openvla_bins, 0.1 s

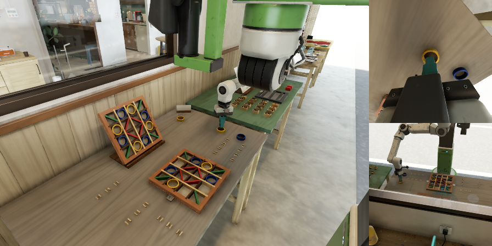R 216 10 1180, -2 86 51, 99 -7 14, 0. Base. Camera 650, 2 -86 -51

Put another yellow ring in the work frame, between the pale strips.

128 132 130 128 128 128 0 128 128 128
